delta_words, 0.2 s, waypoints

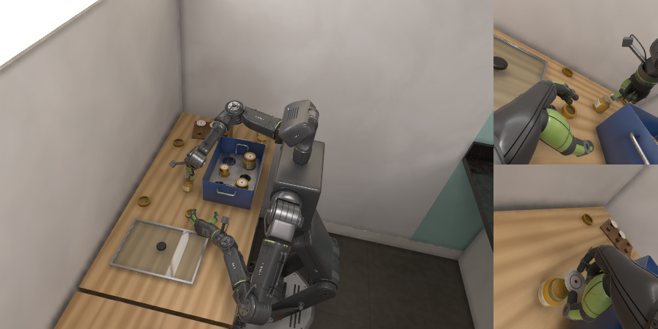R -161 1267 1274, 0 100 1, -29 -1 96, 22, tips 17 22 106, 17 72 107, 6 44 65, -10 42 58, -22 41 52. L -69 1262 1042, 0 30 95, 100 0 0, 76, tips 15 -1 124, 24 -92 125, 7 -92 125, -10 -40 66, -22 -39 59. Base. Camera 1348, 6 68 73, 100 -9 0

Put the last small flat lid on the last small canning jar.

R left 5 down 1 near 12 close 15t500503499i500496499m500500500r500500500l501500500 L right 0 tipaway 0 close 1t500500500i500501500m500500500r500500500l500500500 B500500500
